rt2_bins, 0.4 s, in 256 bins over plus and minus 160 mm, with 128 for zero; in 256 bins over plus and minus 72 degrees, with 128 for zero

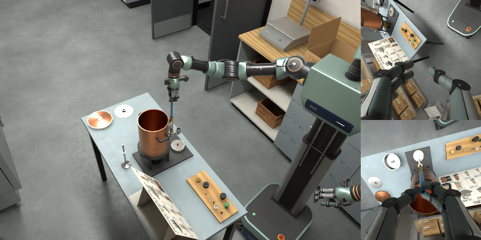R 490 -660 1241, 8 0 -100, 34 94 3, 0, tips 0 -8 146, 12 10 146, -12 7 147. L 419 193 1208, 22 -53 -82, -42 70 -57, 28, tips 0 23 145, 12 -22 147, -12 -22 146. Base. Camera 1311 236 2363, -48 -49 -73, -73 68 3

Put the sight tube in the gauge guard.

0 127 128 124 128 128 128 255 128 128 128 128 128 128 128 128 128 128 128 128 128 128 128 197 128 128 128 128 128 128 128 128 128 128 128 128
